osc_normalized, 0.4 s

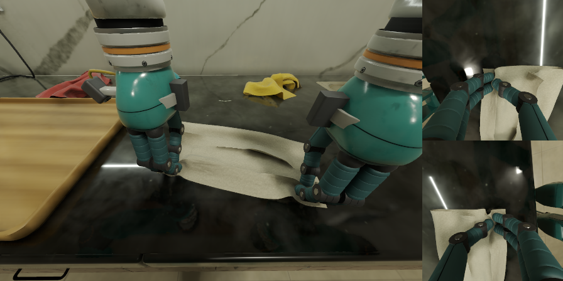R 301 -144 868, 0 0 -100, -98 21 0, 0, tips 0 -7 147, 12 7 148, -12 9 147. L 345 67 868, -2 -1 -100, 98 -22 -1, 0, tips 0 8 146, 12 -6 148, -12 -6 148. Base. Head 0 42. Camera 191 0 1052, 74 0 -67, 0 -100 0

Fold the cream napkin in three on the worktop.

[0.005, -0.001, 0.008, 0.000, 0.000, 0.000, 1.00, 0.000, 0.097, -0.058, 0.000, -0.056, -0.041, 0.000, -0.068, -0.038, 0.000, -0.002, 0.005, 0.000, 0.000, 0.000, 1.00, 0.000, -0.112, -0.079, 0.000, 0.113, -0.061, 0.000, 0.088, -0.061, 0.000, 0.000, 0.000, 0.000, 0.000]
